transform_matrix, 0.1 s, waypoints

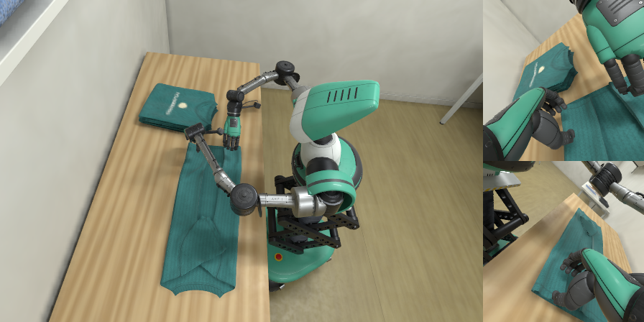R 397 -167 73, -1 0 -100, 1 100 0, 45, tips 15 17 124, 21 77 125, 4 77 125, -12 78 122, -28 79 109. L 566 -130 82, -1 3 -100, -17 98 3, 44, tips 15 -18 124, 21 -76 125, 4 -77 125, -12 -77 122, -28 -79 109. Base. Camera 474 763 1134, -8 -61 -79, -99 -1 11
right matrix: -1.000 0.008 -0.013 0.397 0.008 1.000 0.000 -0.167 0.013 0.000 -1.000 0.073; gripper: 0.045; thumb: 0.015 0.017 0.124; index: 0.021 0.077 0.125; middle: 0.004 0.077 0.125; ring: -0.012 0.078 0.122; little: -0.028 0.079 0.109
left matrix: -0.985 -0.173 -0.007 0.566 -0.173 0.984 0.028 -0.130 0.002 0.029 -1.000 0.082; gripper: 0.044; thumb: 0.015 -0.018 0.124; index: 0.021 -0.076 0.125; middle: 0.004 -0.077 0.125; ring: -0.012 -0.077 0.122; little: -0.028 -0.079 0.109
base: 0.000 0.000 0.000

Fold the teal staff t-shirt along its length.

right matrix: -1.000 0.014 -0.009 0.398 0.014 1.000 0.001 -0.167 0.009 0.001 -1.000 0.072; thumb: 0.015 0.015 0.124; middle: 0.004 0.076 0.125; ring: -0.013 0.077 0.122
left matrix: -0.998 -0.069 0.000 0.575 -0.069 0.998 0.010 -0.151 -0.001 0.010 -1.000 0.076; middle: 0.004 -0.076 0.125; little: -0.028 -0.080 0.109
